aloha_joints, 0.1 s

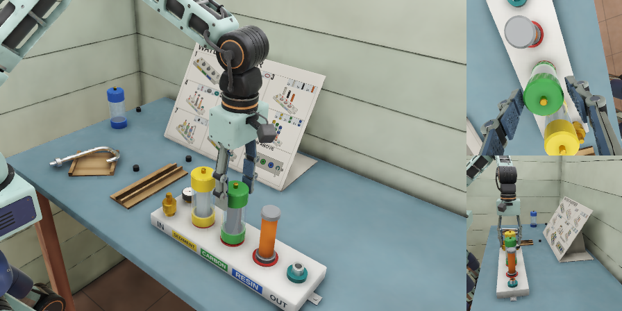R joints 6 45 -64 98 44 66 10, 354 -385 998, 0 0 -100, -100 6 0, 64. Torso joints 378. Base. Camera -163 -768 1471, 68 52 -52, 63 -78 4
[0.106, 0.788, -1.124, 1.711, 0.774, 1.155, 0.174, 0.47, 0.378, 0.000, 0.000, 0.000]

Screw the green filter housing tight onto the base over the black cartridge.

[0.159, 0.723, -1.019, 1.711, 0.684, 1.106, -0.212, 0.47, 0.378, 0.000, 0.000, 0.000]
